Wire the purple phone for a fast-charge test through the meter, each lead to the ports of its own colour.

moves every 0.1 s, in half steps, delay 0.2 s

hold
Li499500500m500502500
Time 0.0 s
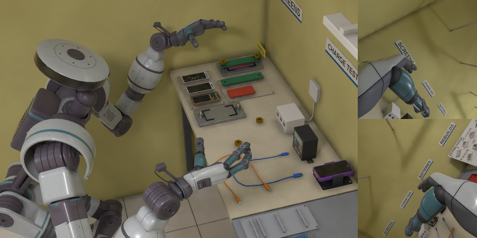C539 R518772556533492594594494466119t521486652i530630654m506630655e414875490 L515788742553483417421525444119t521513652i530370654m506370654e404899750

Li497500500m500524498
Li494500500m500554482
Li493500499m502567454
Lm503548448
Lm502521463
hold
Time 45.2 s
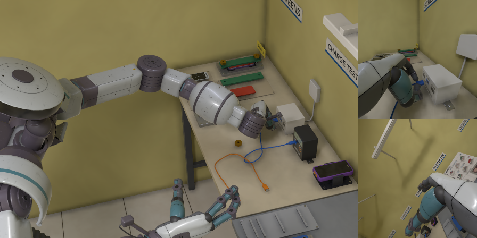C539 R504745486533492594594494466119t521486652i530630654m506630655e389834408 L574862687548581533523524406003t525460633i527429635m509444581e456798694

hold
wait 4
L503500500501500498500
L507500501503500500500
L507502501
L507500501
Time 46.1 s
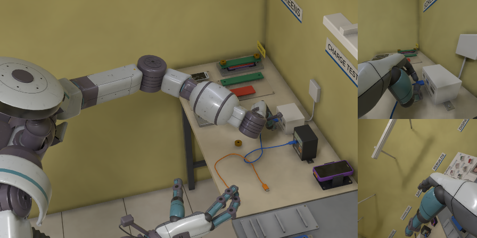C539 R504745486533492594594494466119t521486652i530630654m506630655e389834408 L575862687548581533522525406003t525460633i527429635m509444581e456799694

L506500502
hold
L503500502
L504500501
L504500501
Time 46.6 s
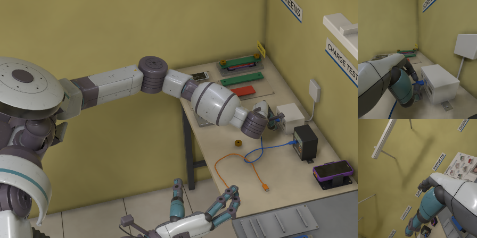C539 R504745486533492594594494466119t521486652i530630654m506630655e389834408 L576862688548581534522526406002t525460633i527429635m509444581e457799693

hold
hold
hold
hold
hold
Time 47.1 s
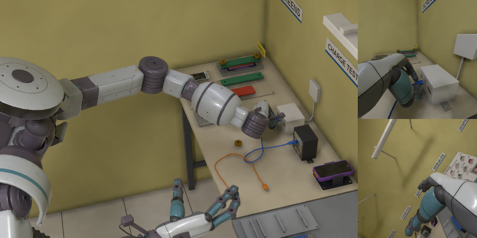C539 R504745486533492594594494466119t521486652i530630654m506630655e389834408 L577862688548581534522526406002t525460633i527429635m509444581e457799692

hold
L496500499
L493500499
L493502499503500510500
L494502501506500518500
L498500499505502514500
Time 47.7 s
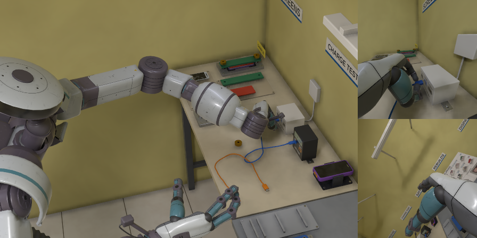C539 R504745486533492594594494466119t521486652i530630654m506630655e389834408 L576862688548581534522526406002t525460633i527429635m509444581e457799693

hold
L500500500499500502500
hold
hold
L500500500
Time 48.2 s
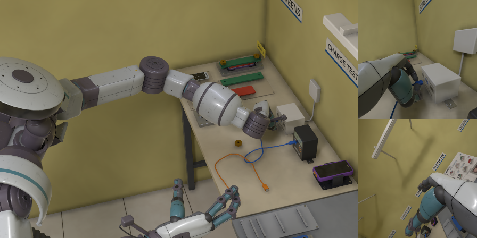C539 R504745486533492594594494466119t521486652i530630654m506630655e389834408 L575863688541584535519530407002t525460633i527429635m509444581e458798691

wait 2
L504500501506500502500
L507500501509500505500
L508500499
L507500501
L506500502e506494495
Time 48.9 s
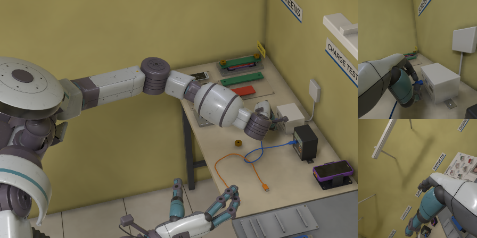C539 R504745486533492594594494466119t521486652i530630654m506630655e389834408 L576863688539583539519534408002t525460633i527429635m509444581e460798689

L504500501
L504498501
L504500501
hold
hold
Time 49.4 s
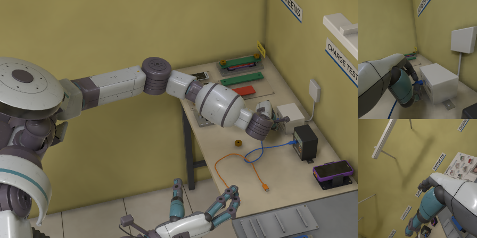C539 R504745486533492594594494466119t521486652i530630654m506630655e389834408 L577862688539583539519534408002t525460633i527429635m509444581e461798689

hold
Li500503499m500501501
hold
hold
hold
L500500503
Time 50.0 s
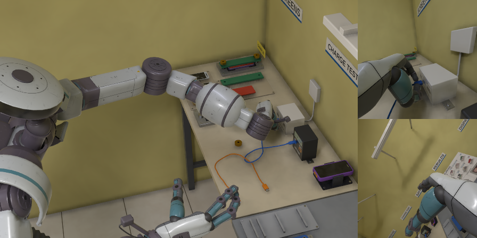C539 R504745486533492594594494466119t521486652i530630654m506630655e389834408 L577862688540583539519534408002t525459633i527429636m509445581e461798689

hold
hold
L502500501
L504500501
hold
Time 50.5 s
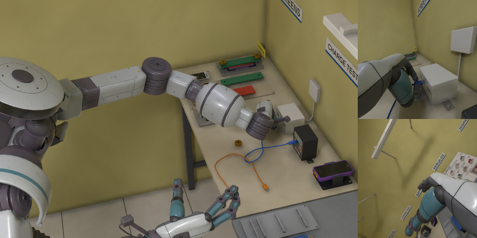C539 R504745486533492594594494466119t521486652i530630654m506630655e389834408 L577862689540583539519534408002t525459633i527429636m509445582e461798689

Lt501496498
hold
hold
hold
hold
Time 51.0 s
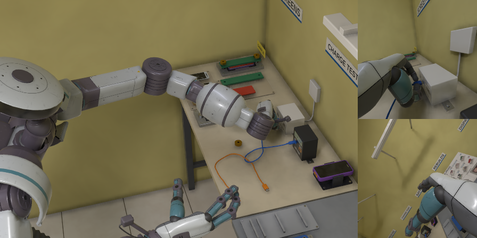C539 R504745486533492594594494466119t521486652i530630654m506630655e389834408 L578862689540583539519534408002t525459633i527429636m509445582e461798688

hold
hold
hold
hold
L501500498510500500500
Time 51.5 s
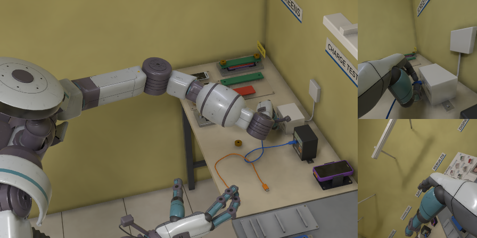C539 R504745486533492594594494466119t521486652i530630654m506630655e389834408 L578862689540583539519534408002t525459633i527429636m509445582e461798688

L500502497519500502500
L501502496523500503500
L500502497520500500500
L501500498513500500500
L502500501
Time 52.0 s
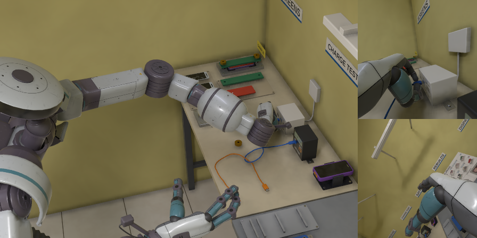C539 R504745486533492594594494466119t521486652i530630654m506630655e389834408 L578862688539578550518547413001t526459633i527429636m509445582e463799685

L503500502t500497500i501504498
L503500502t500496499i501505497
Lm500499499
hold
hold
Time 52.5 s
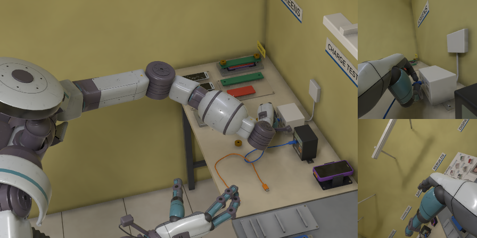C539 R504745486533492594594494466119t521486652i530630654m506630655e389834408 L578862689539576552518548414002t525459633i527429636m509445581e464800684

Lt501495498i501506497m500500499
Lt501494498i501507497m500500498
Lt501493497i501507496
Li502508496
hold
L500500500500498500500
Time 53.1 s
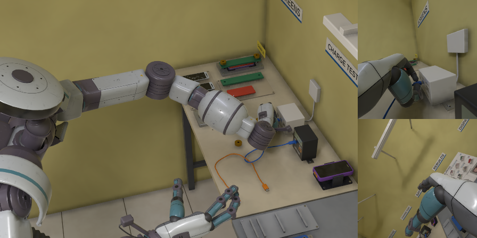C539 R504745486533492594594494466119t521486652i530630654m506630655e389834408 L578862689539576552518548414002t525459633i527429636m509444579e464800684

L488502496498496499500
L477502490497492498500t501494498i501507496
L478504486492484494500t500496499i500505497e507502491
L488504480489474491500m500500501
L494506475485468491500t498496499i500504498
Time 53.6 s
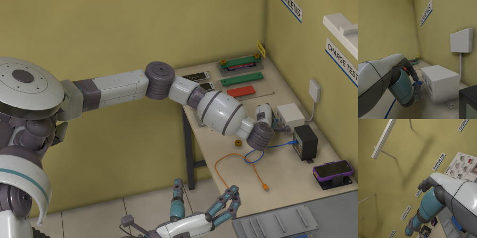C539 R504744487533492594594494466119t521486652i530630654m506630655e389834408 L575863687537577552527544415000t526457633i528433634m509444579e464800684

L497510475485466491500t498497499i500502500
L497508478485464491500t499500501i500499502m500501513
L497506478486464489500t500498501i500501502
L497506478486464489500t500496501
L496508479485466491500e523506454
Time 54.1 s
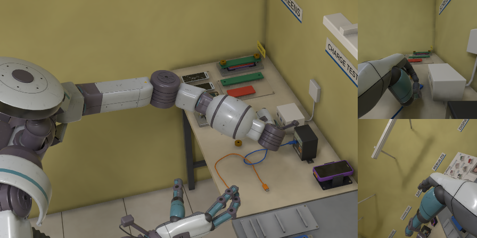C539 R504745486533492594594494466119t521486652i530630654m506630655e389834408 L573864681529581551554531421000t524454633i528434635m509446589e470805672

L498506486491478493500t500495500e515498471
L499500494t500499499i500503498
Lt500499499m500500497
L500500500500500500500t500499499
L502502504497498498500t500500499i500500499
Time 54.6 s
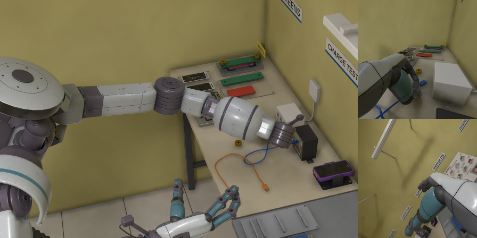C539 R504745486533492594594494466119t521486652i530630654m506630655e389834408 L573866678525582551568522430000t524452633i528435636m509445592e473805666

L502504507492498494500t500506500i499492500m500501501
L502506514487496490500t500512501i498485500m500500502
L504508518485494486500t500513501i498485500m499500503
L504510521484494485500
L504514518483496486500
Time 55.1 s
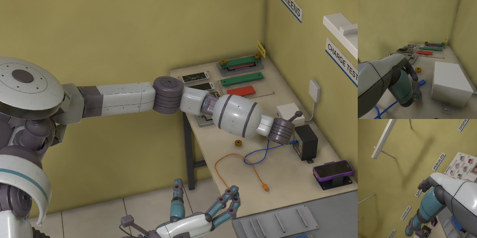C539 R504745486533492594594494466119t521486652i530630654m506630655e389834408 L574867681530584544572510431010t524463634i526420635m508446592e471806669

L503516512487496490500
L501518508494498495500
L502518501497500498500
L502518501
L502514501
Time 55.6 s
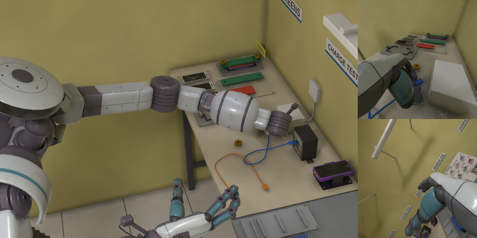C539 R504745486533492594594494466119t521486652i530630654m506630655e389834408 L574872683535586538573500432013t524466634i526418635m508446593e469808672

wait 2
Lt499498500i500502500
Lt499495500i500505500
hold
Li501505500
Li501505500
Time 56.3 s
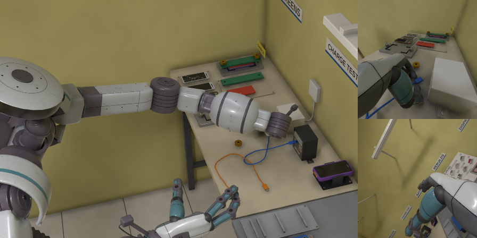C539 R504745486533491594594494466119t521486652i530630654m506630655e389834408 L575873683535586538573500432009t525463633i526421635m508446593e469809672

Li500505500
Lt499498500i500505500
Lt499497500i500505500
Lt499500500i500501500
Lt500499499i501502498m500500499
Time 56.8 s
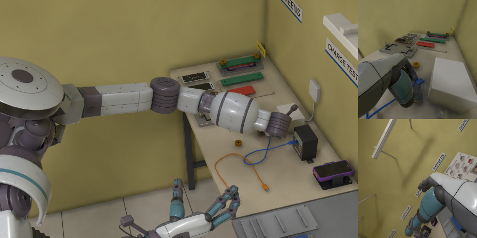C539 R504745486533491594594494466119t521486652i530630654m506630655e389834408 L575873683535586538573500432003t525460633i527428636m508446593e469809672

L498504499t500497499i501503498m501500496
L496498492499496502500
L494492482499492502500t499495499i500504499m500500496
L491494470499490502500t500494498i501505498m500500496
L488498463498488503500t500496499i500504499m500500496e513498477
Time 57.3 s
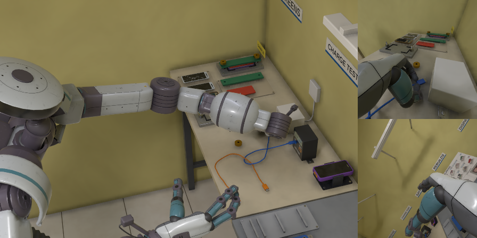C539 R504745487533492594594494466119t521486652i530630654m506630655e389834409 L574872682534586538575500433002t525460633i528429635m509446589e469809671

L488500463498486503500i500503499m500500496
L491500470498488503500m500500496
L494502482
Lm500499498
hold
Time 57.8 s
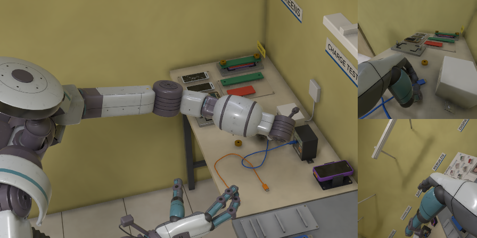C539 R504745486533491594594494466119t521486652i530630654m506630655e389834409 L571872673528587539581500441001t524459634i527430635m509445583e472809666

Li501504499
hold
L500500500t500498499
Lt500497499i500502499
hold
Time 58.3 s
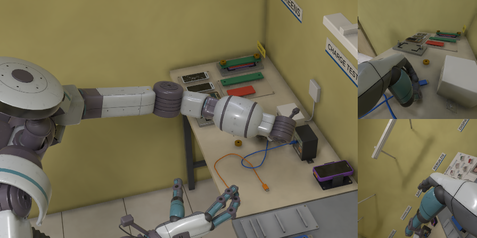C539 R504745486533492594594494466119t521486652i530630654m506630655e389834409 L571872673528588539581500441000t524456632i528433635m509445581e472809666

L499498502
L499494502501506498500t500498500
L496488502501516498500t500498500i500502500
L492480504501526498500t500498500i500502500m500500499
L491474508502532497500t500498501i500501501m500501512
